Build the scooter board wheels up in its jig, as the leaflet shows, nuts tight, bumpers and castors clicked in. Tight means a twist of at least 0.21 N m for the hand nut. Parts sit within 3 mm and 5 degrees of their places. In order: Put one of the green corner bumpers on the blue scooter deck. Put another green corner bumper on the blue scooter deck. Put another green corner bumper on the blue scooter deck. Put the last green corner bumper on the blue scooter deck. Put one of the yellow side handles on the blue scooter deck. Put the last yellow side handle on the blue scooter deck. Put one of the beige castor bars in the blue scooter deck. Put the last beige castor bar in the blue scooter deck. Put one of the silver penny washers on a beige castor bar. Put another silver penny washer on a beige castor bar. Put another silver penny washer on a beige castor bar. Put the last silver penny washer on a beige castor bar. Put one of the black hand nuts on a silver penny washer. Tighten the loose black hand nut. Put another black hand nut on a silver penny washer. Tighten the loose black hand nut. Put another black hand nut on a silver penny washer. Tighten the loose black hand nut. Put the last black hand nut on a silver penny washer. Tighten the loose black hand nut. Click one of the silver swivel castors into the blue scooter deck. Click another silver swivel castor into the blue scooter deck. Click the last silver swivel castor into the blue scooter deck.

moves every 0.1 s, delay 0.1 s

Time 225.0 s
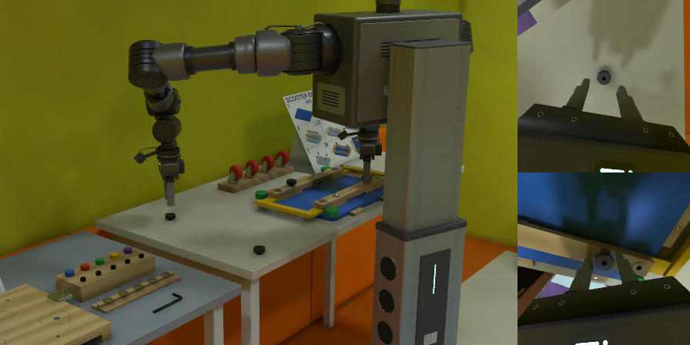C517 R592675817500600500503500600042e629582859 L441673754500600500475500597050e438566706

R500500500500435501500e498494501
R501500500500434500500
R501499500500435500500
R500499500500435500500
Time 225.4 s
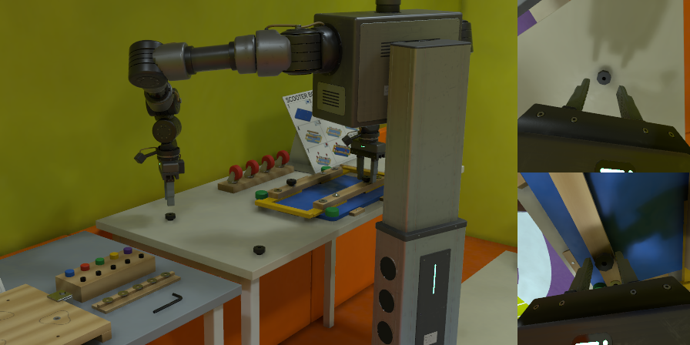C517 R592675817500600500417500555042e627580859 L441673754500600500475500597050e438566706

R500500500500435500500e498495502
R500500500500434500500
R500500500500434500500
R500500500500435501500e499495501
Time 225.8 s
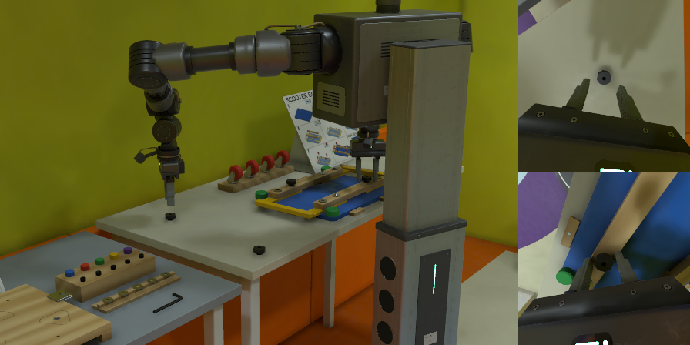C517 R592675817500600500405500469042e626579860 L441673754500600500475500597050e438566706

R501500500500435501500
R501500500500434500500
R500500500500435500500
R500500500500435500500e496496500
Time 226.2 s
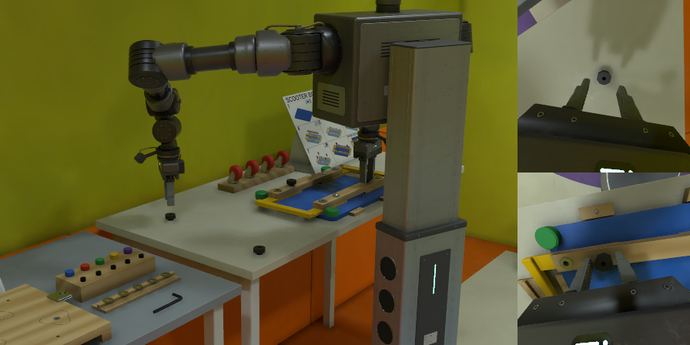C517 R592675817500600500464500407042e625577860 L441673754500600500474500597050e438566706

R500500500500435501500
R500500500500435501500
R500499500500434500500e496494501
R500499500500435500500
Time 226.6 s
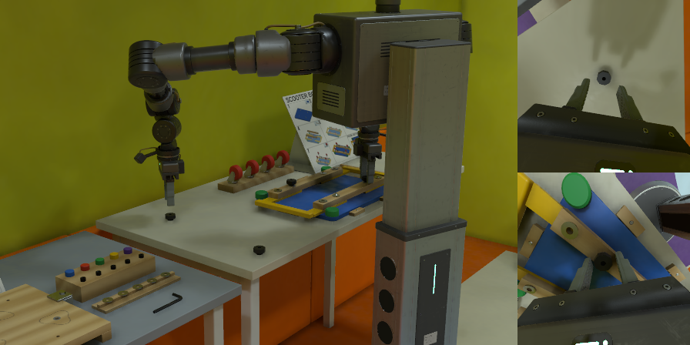C517 R592675817500600500551500414042e624575860 L441673754500600500475500597050e438566706

R500500500500435500500
R500500500500435500500e497495501
R500500500500434501500
R500500500500435501500
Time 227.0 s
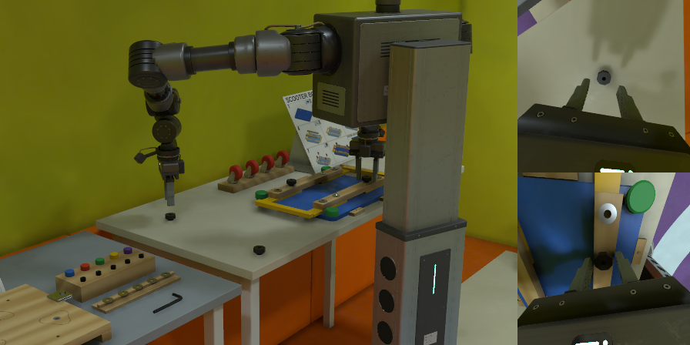C517 R592675817500600500599500486042e623574860 L441673754500600500475500597050e438566706

R501500500500439500500e496495500
R500500500500459500500
R500500500500482500500
hold
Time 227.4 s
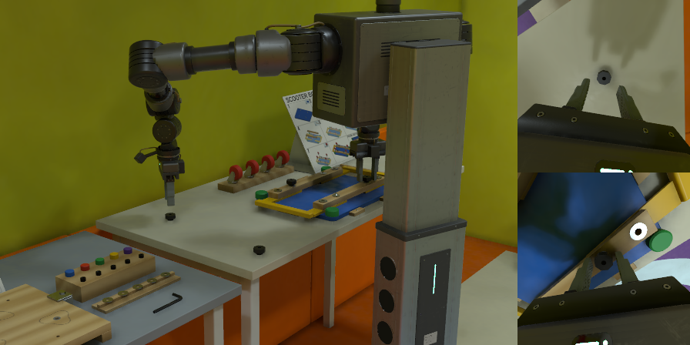C517 R592675817500600499590501543042e622572860 L441673754500600500475500597050e438566706

hold
R500500500500525500480
R500500500500550500500
R500500500500564500500e502503500
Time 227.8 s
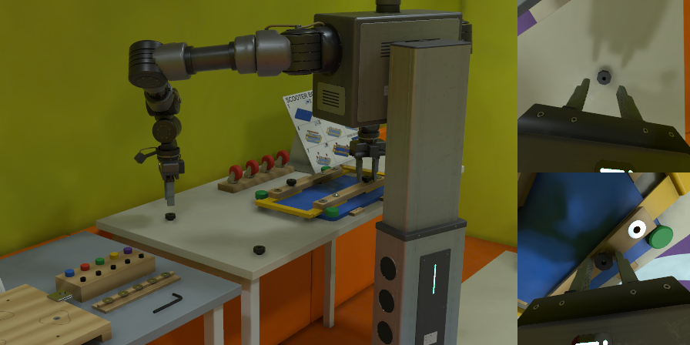C517 R592675817500600500599500513031e623573860 L441673754500600500475500597050e438566706

R500500499500565500500
R500500499500565500500
R500500499499563500500
R500500499499549500500
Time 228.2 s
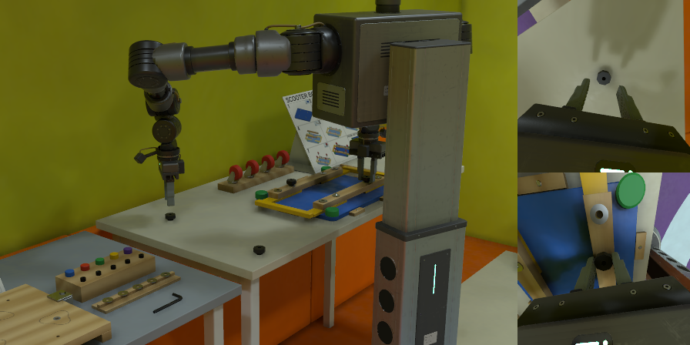C517 R592675817500600500573500432030e624575860 L441673754500600500475500597050e438566706

R501500499499534500500
R501500499500524500500e499499500
R501500499500522500500
R501500499500521499500
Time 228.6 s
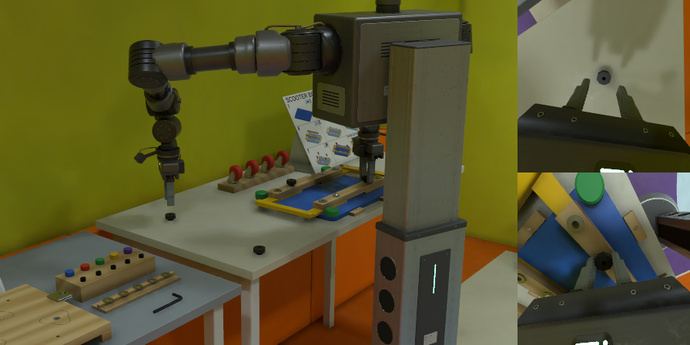C517 R592675817499600500540500408030e624575860 L441673754500600500474500597050e438566706

R501500499499524499500
R501500499499538500500
R501500499500554500500
R501500499500563500500e502503500
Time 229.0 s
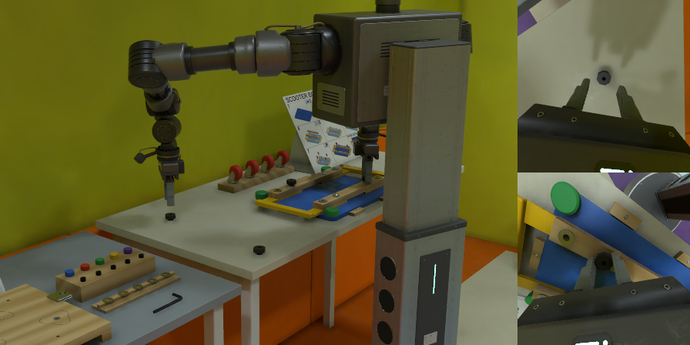C517 R592675817500600500491500400030e625577860 L441673754500600500474500597050e438566706

R501499499499565500500
R501499499499565500500
R501499499499565500500
R500499499500565500500e501504499
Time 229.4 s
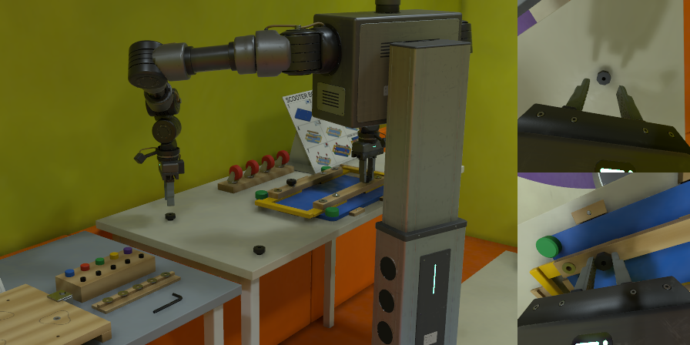C517 R592675817500600500423500436030e626578860 L441673754500600500475500597050e438566706

R500499499500566500500
R500499499499565500500e501501499
R500499499499565500500
R500499499499566500500
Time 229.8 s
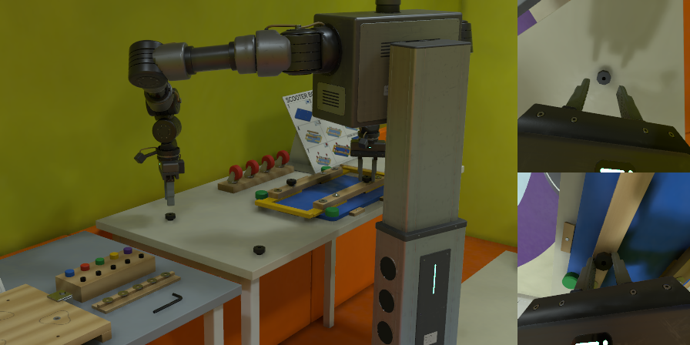C517 R592675817500600500405500530030e627579860 L441673754500600500475500597050e438566706

R500499499499563500500
R500499499499549500500
R500500500500489500500
hold
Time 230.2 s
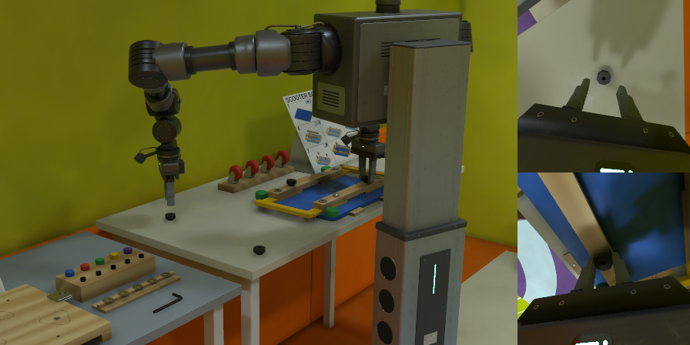C517 R592675817499600500431500573030e629581859 L441673754500600500475500597050e438566706

hold
R500500500500498500504
hold
R500500500500504500490
R500499500500521500500e498498500
